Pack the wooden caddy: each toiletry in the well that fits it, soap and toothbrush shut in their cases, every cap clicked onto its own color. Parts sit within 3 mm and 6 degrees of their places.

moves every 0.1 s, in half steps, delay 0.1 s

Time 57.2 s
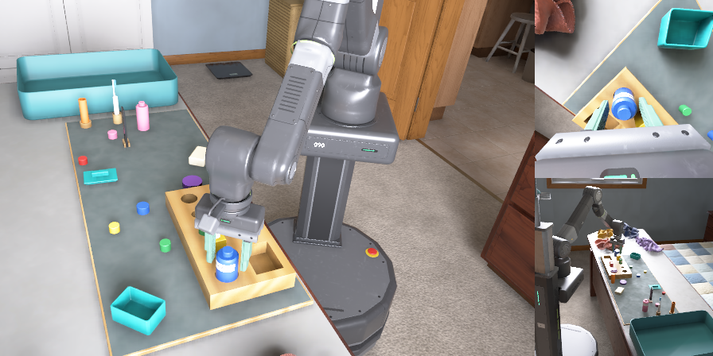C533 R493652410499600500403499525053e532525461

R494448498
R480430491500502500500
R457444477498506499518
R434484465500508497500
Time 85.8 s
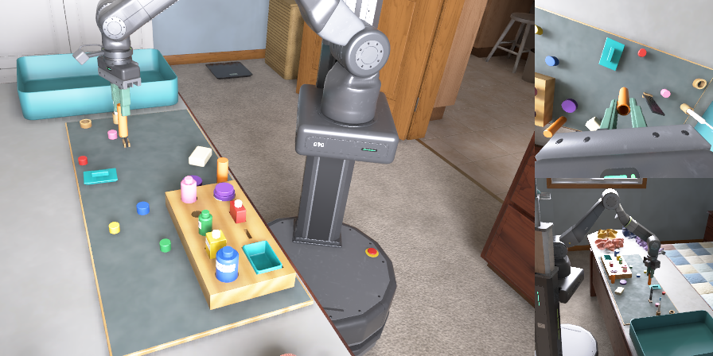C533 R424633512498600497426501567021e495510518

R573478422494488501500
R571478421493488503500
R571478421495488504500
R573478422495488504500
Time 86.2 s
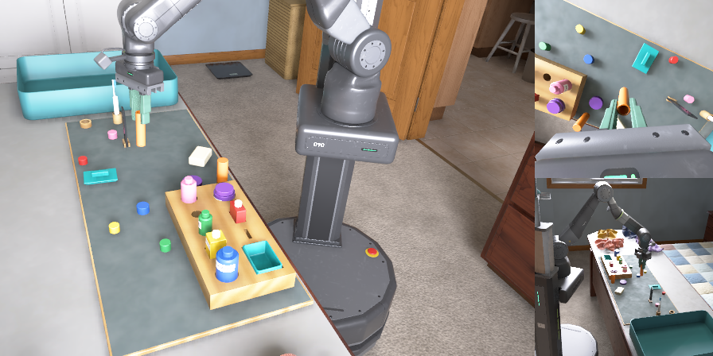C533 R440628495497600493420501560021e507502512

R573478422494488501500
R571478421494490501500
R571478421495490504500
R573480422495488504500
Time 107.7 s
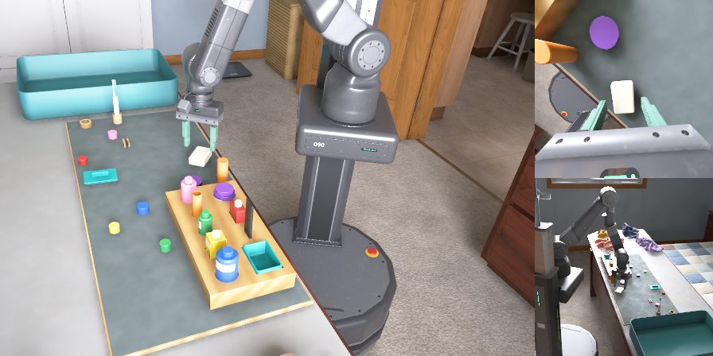C533 R467660524500600500402500522061e493512516

R503524500
R500520500
R502512501
hold
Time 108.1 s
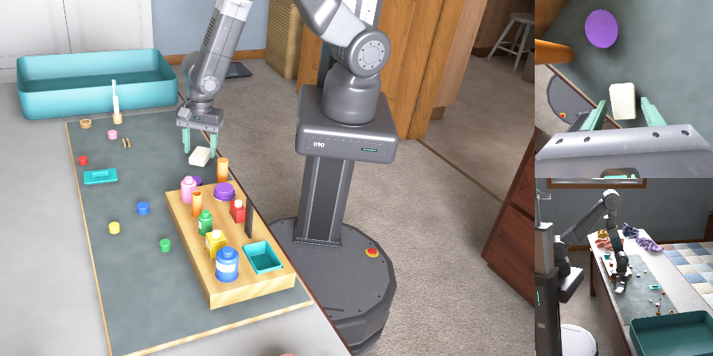C533 R467664524500600500402500522061e489516515

hold
R501498498500500500477
hold
hold
R502500501
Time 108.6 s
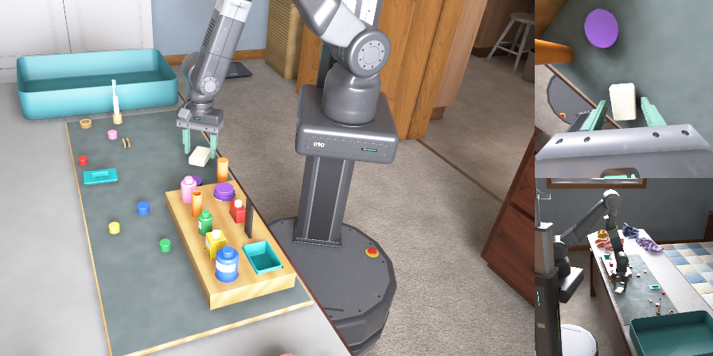C533 R467664524500600500402500522060e489516514

hold
hold
hold
hold
R503474500
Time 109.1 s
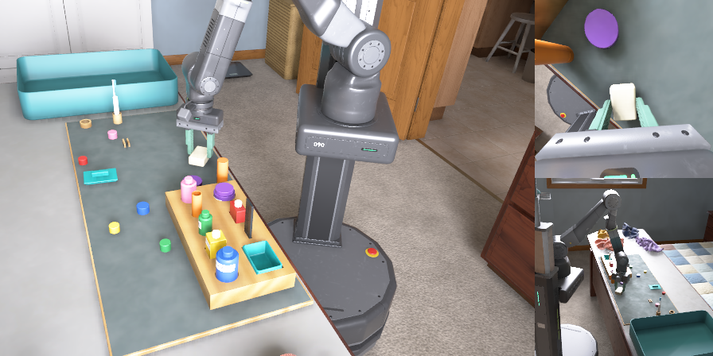C533 R467664524500600500402500522043e489516514

R505446493499496502500
R512422476499492502500
R520414458500490500500
R529424435501488498500
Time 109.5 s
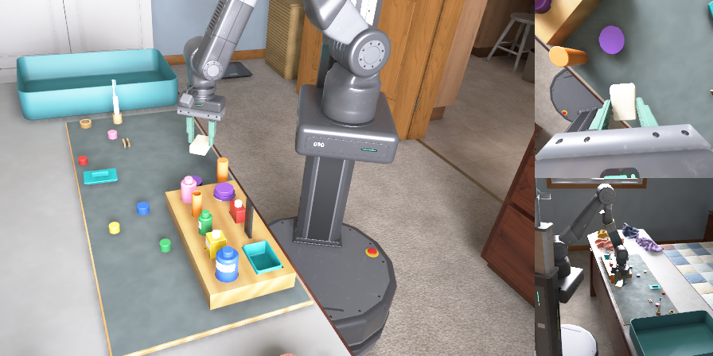C533 R469649519500600500402500517043e503504515

R536444415500486500500
R540462403500484500500
R542474400498484499500
R542478400498484499500
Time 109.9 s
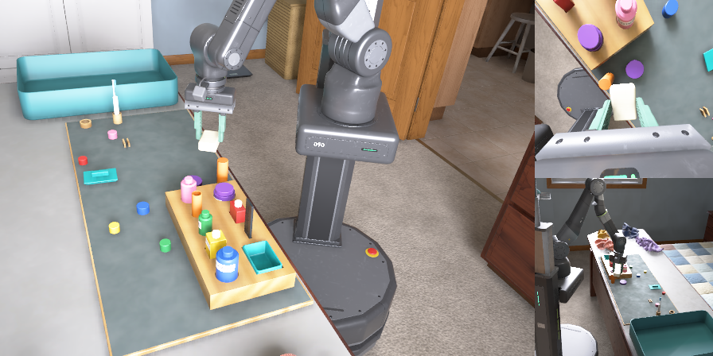C533 R478640499500600500400500506043e518498507

R542476400498484499500
R542476400498484499500
R543478401500484500500
R543478398500484500500
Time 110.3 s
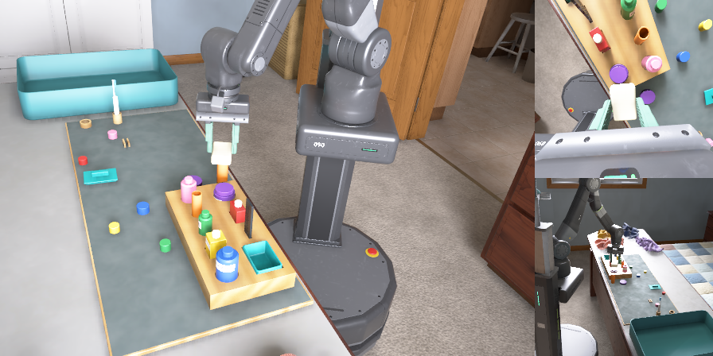C533 R487635477500600501400500494043e528496500

R543476398497482500500
R542476400497482500500
R543476401498484499500
R543476401498484499500
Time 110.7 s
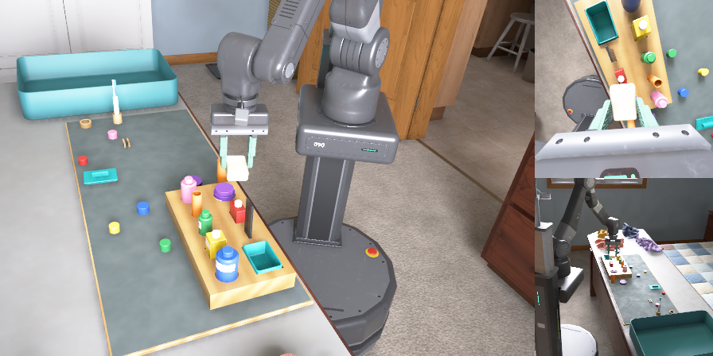C533 R496630455500600500402500481043e537497493

R542476402500484500500
R541482401500484500500
R541492401498484499500
R537522413498486499500
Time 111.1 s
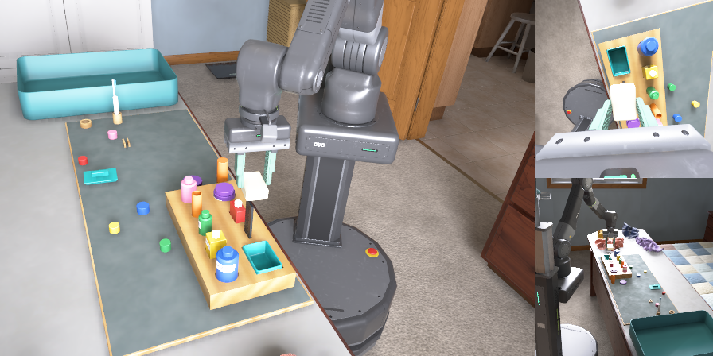C533 R504626435500600500405500470043e541499487

R531556432500486500500
R519586460500488500500
R506596485498490499500
R501578498497492500500
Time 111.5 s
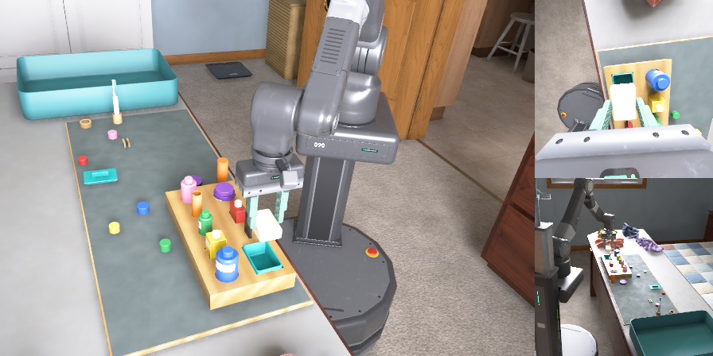C533 R509643422500600501408501460043e541512470

R500552503
R502524504
R500508503
hold
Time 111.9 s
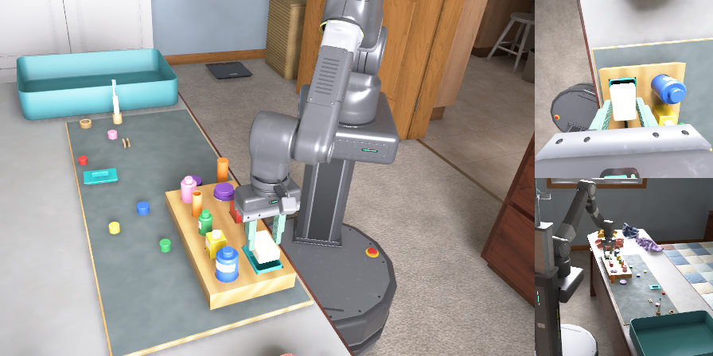C533 R509651422500600500409500459043e540516466

hold
R502496501
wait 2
R500496503
hold
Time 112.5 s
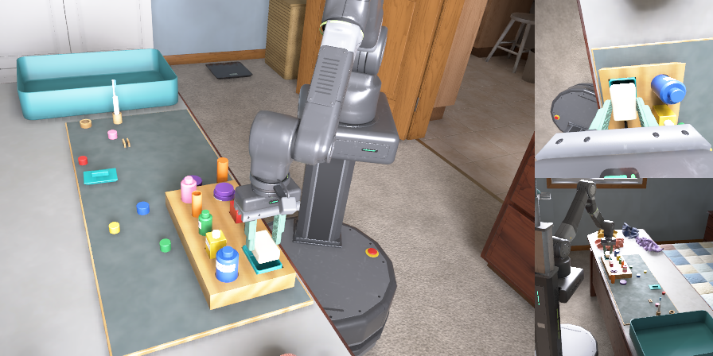C533 R509650422500600500409500459043e540516466

hold
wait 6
R502500501
hold
hold
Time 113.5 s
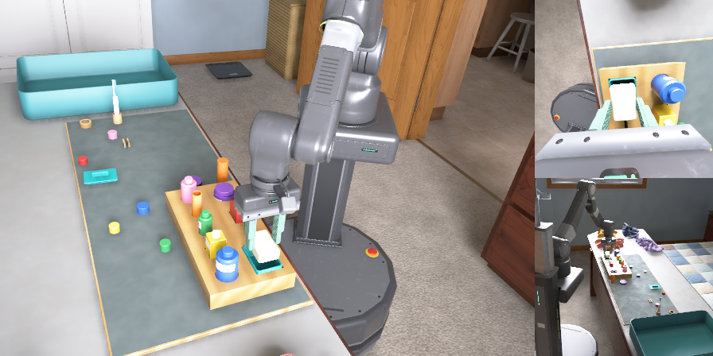C533 R509650422500600500409500459043e540516466

hold
R500508503
R500518503
R500520503
R502518501
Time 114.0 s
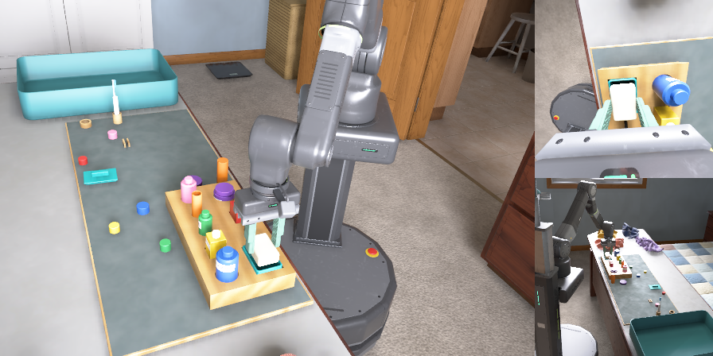C533 R509654423500600500409500459043e540518464

R502518501
R502516501
hold
R502502501
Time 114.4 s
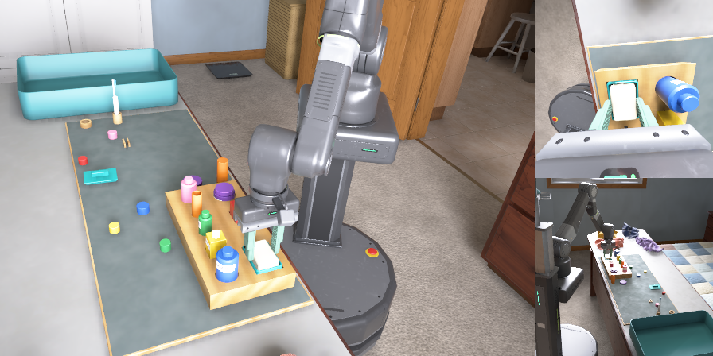C533 R509657422500600500409500459043e539520462

hold
hold
R499498502500502500513
hold
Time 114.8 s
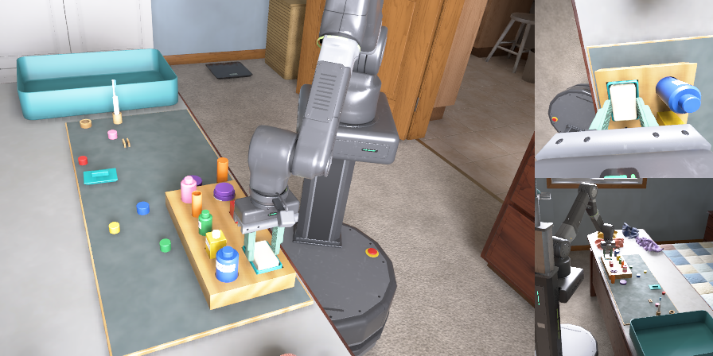C533 R509657422500600500409500459043e539520462

hold
R502498501
R502494501
R502478501
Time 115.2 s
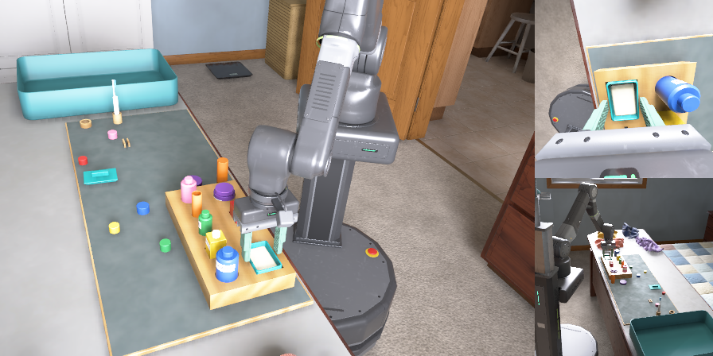C533 R509657422500600500409500460056e539520462

R500456503500502500500
R497428508500510500500
R490410517500516500500
R475414539500520500500
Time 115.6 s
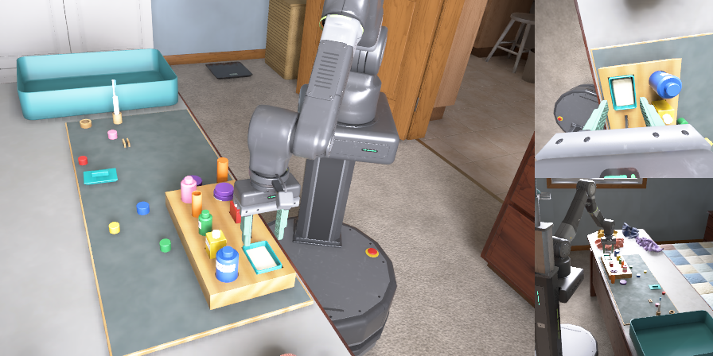C533 R508643424500600500406500466056e541511471

R458432559500522500500
R446456572500522500500
R442478582500524500495
R439492586500524500500
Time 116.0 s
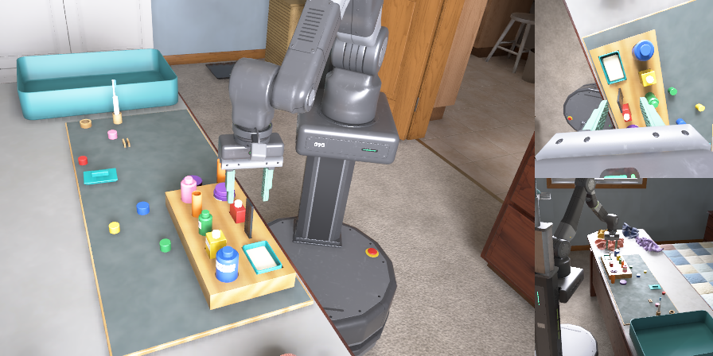C533 R497633439500600499402500482056e536502483

R437496588500524500490
R439496586500526500500
R440496588502526501489
R439494586502526501500
